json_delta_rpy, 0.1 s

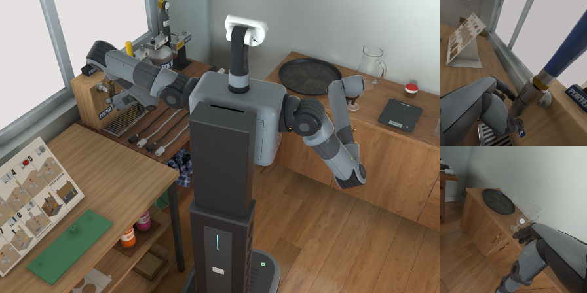R 511 -324 212, 0 0 -100, 100 0 0, 96, tips 17 -13 122, 29 106 123, 6 107 125, -18 107 121. L 300 651 188, 46 74 -50, 88 -45 15, 19, tips 16 -22 123, 26 -72 125, 6 -43 71, -13 -40 63. Base. Camera -1063 -322 1395, 69 24 -68, 32 -95 -1

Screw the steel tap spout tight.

{"left": {"position": {"x": -0.6, "y": 0.1, "z": 0.5}, "rotation": {"roll": 0.2, "pitch": -0.1, "yaw": -7.7}, "grip": 0.21, "index": {"index_x": 0.5, "index_y": 1.5, "index_z": 0.0}, "middle": {"middle_x": 0.0, "middle_y": -0.6, "middle_z": 1.9}}}
